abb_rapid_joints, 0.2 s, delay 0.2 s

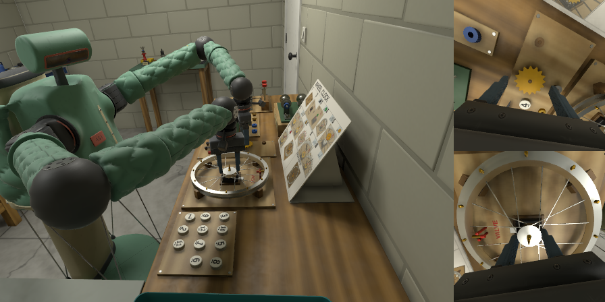R joints 107 46 -102 118 -80 84 -32, 666 -148 50, 0 0 -100, -98 -21 0, 47. L joints 112 38 -110 112 103 -78 82, 708 104 42, 1 0 -100, 21 -98 0, 84. Torso joints 511. Base. Camera 780 -947 559, -13 87 -48, 99 10 -8
T_ROB_R: MoveAbsJ [107.3,45.9,-102.3,118.4,-79.8,84.4,-31.5], vmax, fine, tool0;
T_ROB_R: g_MoveTo 46.9;
T_ROB_L: MoveAbsJ [111.7,38.5,-109.6,112.1,102.8,-78.3,81.8], vmax, fine, tool0;
T_ROB_L: g_MoveTo 84.0;
Set_torso [510.9];
Set_base [0.0,0.0,0.0];

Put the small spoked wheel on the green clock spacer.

T_ROB_R: MoveAbsJ [107.3,45.9,-102.2,118.4,-79.6,84.5,-31.6], vmax, fine, tool0;
T_ROB_R: g_MoveTo 37.0;
T_ROB_L: MoveAbsJ [111.6,38.4,-109.6,112.0,102.7,-78.1,81.8], vmax, fine, tool0;
Set_base [-0.1,0.0,0.0];
